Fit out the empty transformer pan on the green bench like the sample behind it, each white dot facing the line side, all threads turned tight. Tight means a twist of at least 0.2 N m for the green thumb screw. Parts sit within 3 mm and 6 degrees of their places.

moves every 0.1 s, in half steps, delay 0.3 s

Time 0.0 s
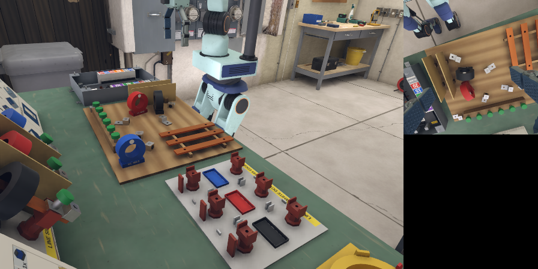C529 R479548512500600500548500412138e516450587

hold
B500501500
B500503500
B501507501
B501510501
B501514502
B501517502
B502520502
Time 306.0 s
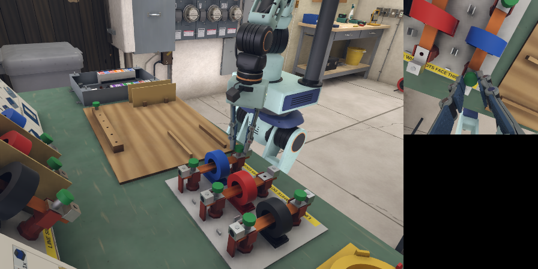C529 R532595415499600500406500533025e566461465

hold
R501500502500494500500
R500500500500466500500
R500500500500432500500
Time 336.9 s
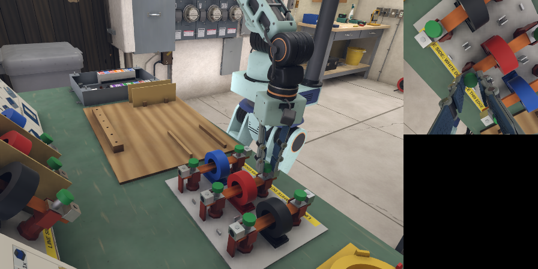C529 R546596392500600501401500483025e517481461

R500500500500614500500
R500500500500616500500
R500500500500618500500
R500500500500616500500
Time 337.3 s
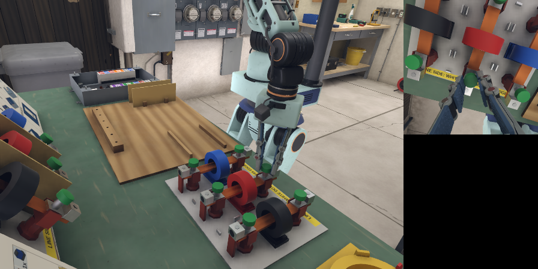C529 R546596392500600500415500552025e523476460

R500500500500616500500
R500500500500618500500
R500500500501618502500
R500500500501616502500
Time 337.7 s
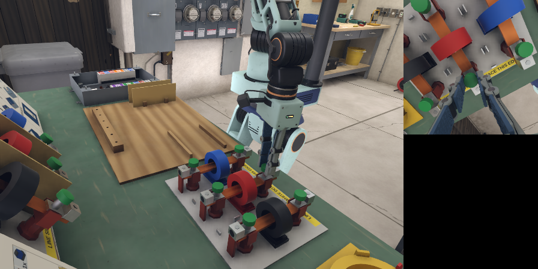C529 R546596392500600500485500599025e532472460

R500500500500616500500
R500500500500616500500
R500500500500616500500
R500500500500614500500
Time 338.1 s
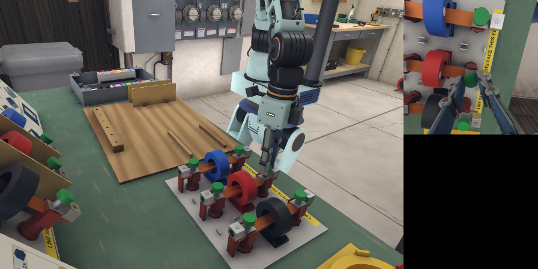C529 R546596392500600500566500575025e540469459

R500500500500616500500
R500500500500616500500
R500500500500616500500
R500500500500616500500
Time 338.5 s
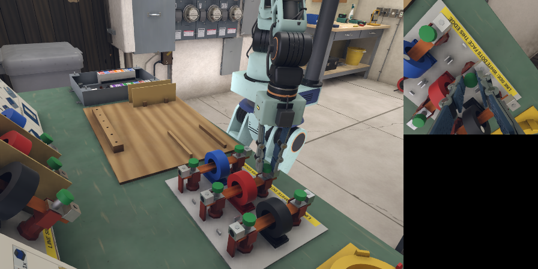C529 R546596392500600500600500499025e547468458

R500500500500616500500
R500500500500616500500
R500500500500618500500
R500500500500618500500
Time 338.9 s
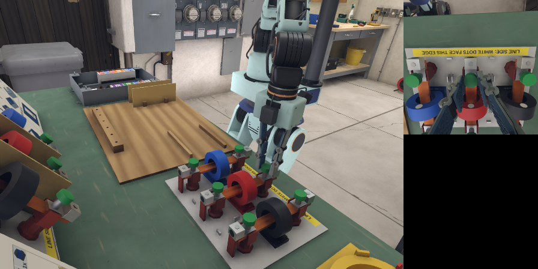C529 R546596392499600500564501423025e555467457

R500500500500616500500
R500500500500616500500
R500500500500616500500
R499500498501616502500
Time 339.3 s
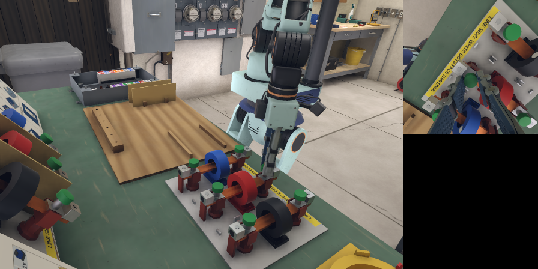C529 R546596392500600500482500402025e562467456

R499500498501616502500
R499500498500610500500
R499500498498586501500
R500500500500558500500
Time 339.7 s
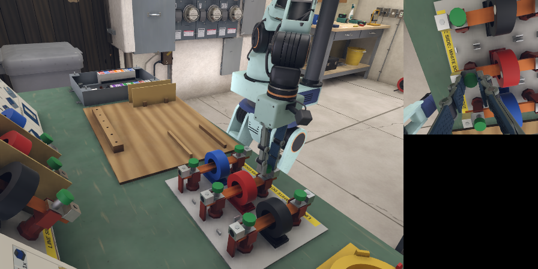C529 R546596392499600501413500451025e569468454

R499500498500530500500
hold
hold
R500500500500500500510
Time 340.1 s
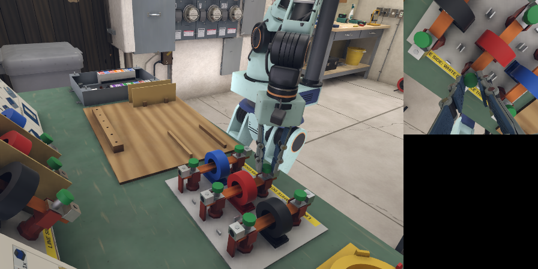C529 R546596392500600500400499505025e575470453

hold
hold
hold
R500500500500494500500
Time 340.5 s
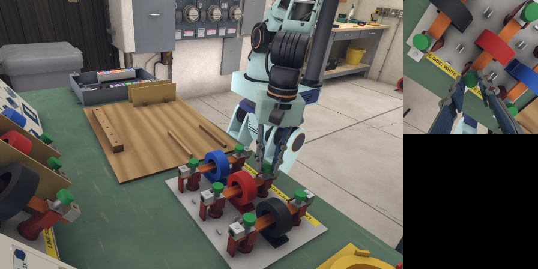C529 R546596391500600500400500507030e575470453

R500498500500466500500
R498494501500432500500
R498494501500404500500
R500498500500390500500
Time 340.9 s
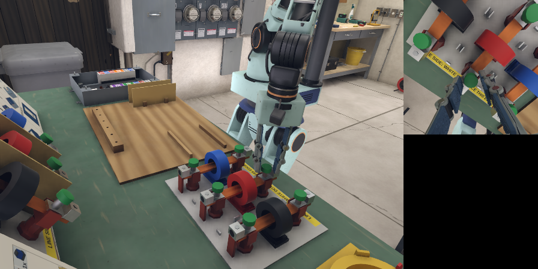C529 R546596392500600500400499502035e575470453

R500500500500386500500
R500500500500384500500
R500500500500382500500
R500500500500384500500
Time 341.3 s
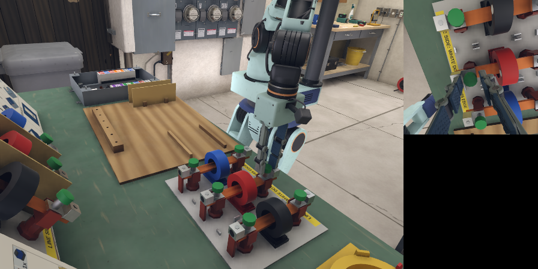C529 R546595392499600500424500436035e569468455

R500500500500386500500
R501500502502384499500
R501500502502384499500
R500500500500382500500
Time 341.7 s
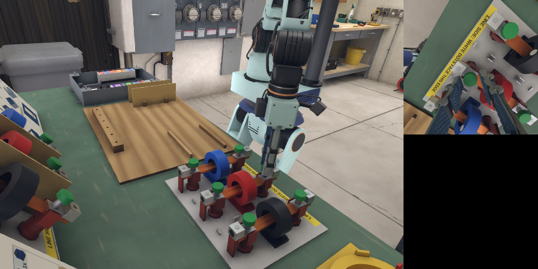C529 R546595392499600500500500400035e562467456

R500500500499384498500
R500500500500384500500
R500500500500384500500
R500500500502384499500
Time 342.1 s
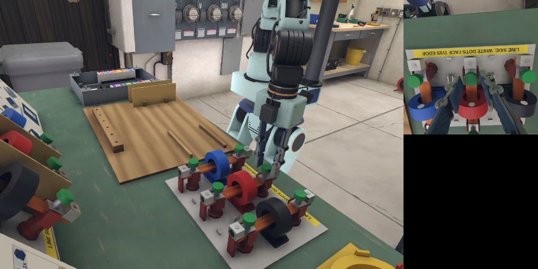C529 R546595392499600500577501436035e555467457

R500500500502384499500
R500502500500384500500
R500500500500384500500
R500500500500384500500
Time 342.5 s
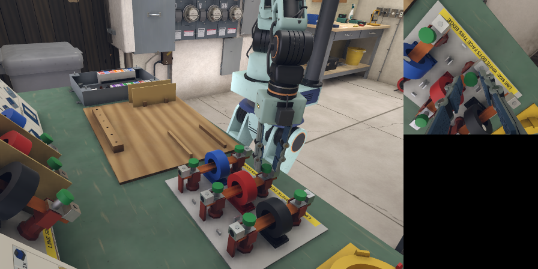C529 R546595392500600501599500517035e548467458

R500500500500384500500
R500500500500384500500
R500500500500384500500
R500500500500384500500
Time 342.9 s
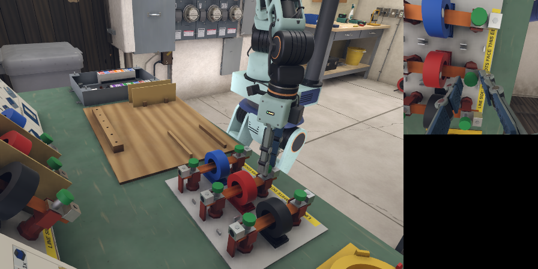C529 R546595392499600501551500586035e540469459

R500500500500384500500
R500500500500384500500
R500500500502384499500
R500502500502384499500
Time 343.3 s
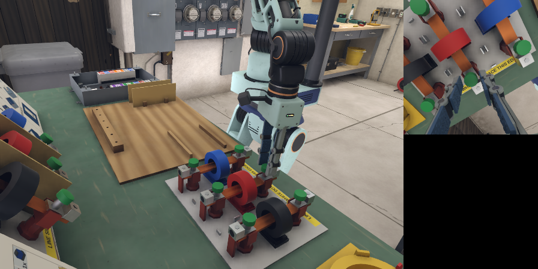C529 R546595392499600500467499595035e532472460

R500502500499384498500
R500500500499388498500
R500500500500412500500
R500500500500442500464
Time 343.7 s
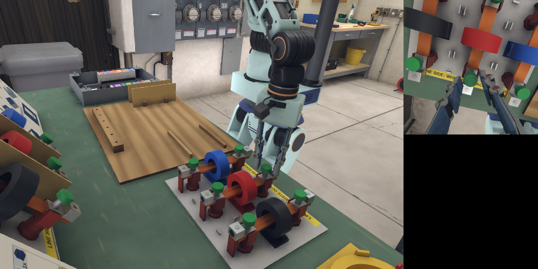C529 R546596392499600501407499536035e523476460

R500500500500472500500
R498500501500492500500
R500500500
R500500500500506500500
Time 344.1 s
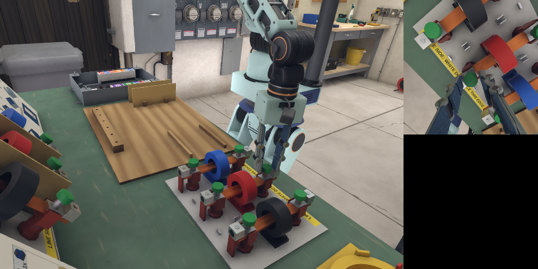C529 R546595392500600500402500480032e517480461

R500500500500536500500
R500500500500572500500
R500502500500596500500
R500502500500610500500
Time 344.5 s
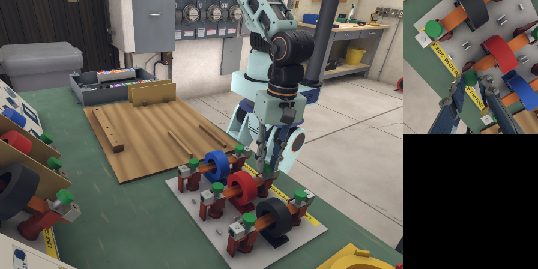C529 R546596392500600501401500483025e517481461

R500502500500616500500
R500502500500616500500
R500502500500618500500
R500502500500618500500
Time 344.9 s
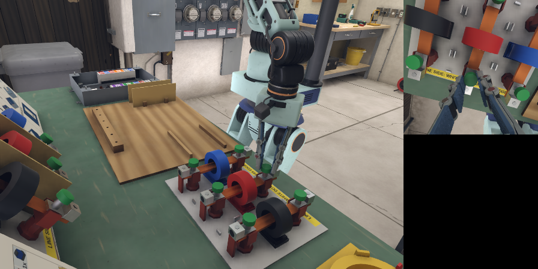C529 R546596392500600500415500553025e523476461

R500502500500616500500
R500502500500616500500
R500502500500616500500
R500502500500618500500
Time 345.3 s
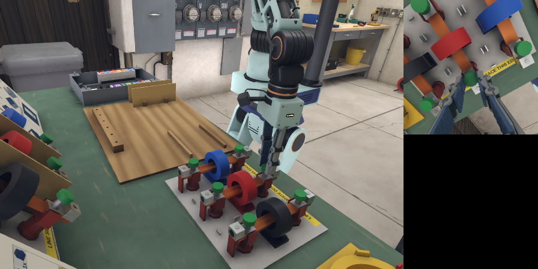C529 R546595392500600500486500599025e532472460

R500502500501618502500
R500502500501616502500
R500502500500616500500
R500502500500616500500
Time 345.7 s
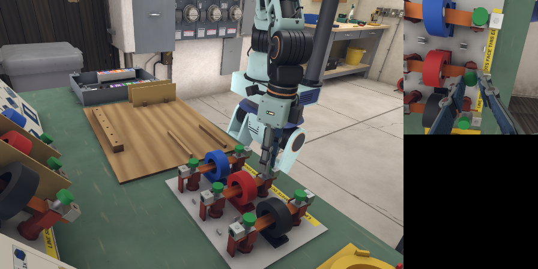C529 R546595392500600500567500574025e540469459

R500502500500616500500
R500502500500616500500
R500502500500614500500
R500502500500618500500
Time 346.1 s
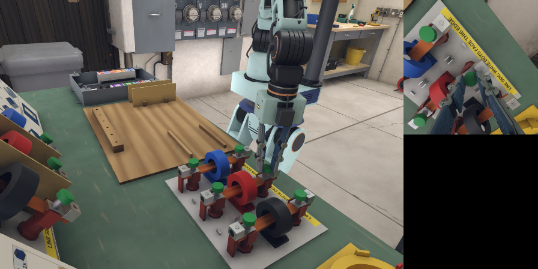C529 R546595392500600500600500497025e548467458

R500502500500618500500
R500502500500616500500
R500502500500614500500
R500502500500616500500
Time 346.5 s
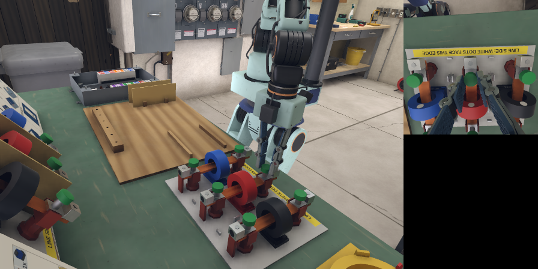C529 R546595392499600500562501422025e555467457

R500502500500616500500
R500502500500618500500
R500502500500618500500
R500502500500618500500
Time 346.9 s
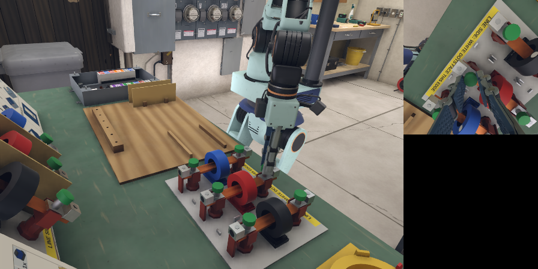C529 R546595392500600500481500402025e562467456

R500502500500614500500
R500502500500610500500
R500500500500588500500
R500500500500560500500
